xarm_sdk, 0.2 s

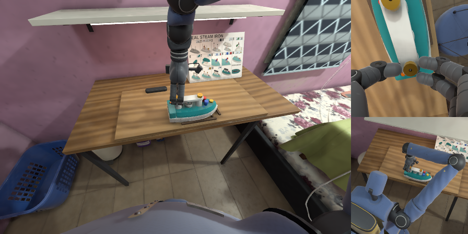R 560 7 133, 0 0 -100, -100 8 0, 25, tips 0 -24 158, 15 23 160, -15 23 160. Base. Head 3 48. Camera 134 0 479, 67 3 -74, 5 -100 0
arm.set_servo_cartesian([559.5, 6.8, 132.9, -179.9, -0.2, -94.6])
arm.set_gripper_position(138)
arm.move_thumb(0.0, -24.1, 158.3)
arm.move_index(15.2, 23.5, 159.9)
arm.move_middle(-15.2, 22.7, 160.5)
base.move(0.0, 0.0, 0.0)
head.move(2.6, 47.9)

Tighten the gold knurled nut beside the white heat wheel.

arm.set_servo_cartesian([558.5, 7.7, 132.7, -180.0, -0.1, -70.1])
arm.set_gripper_position(140)
arm.move_thumb(0.0, -24.3, 158.3)
arm.move_index(15.2, 23.6, 159.8)
arm.move_middle(-15.2, 22.2, 160.5)
base.move(0.1, 0.0, 0.0)
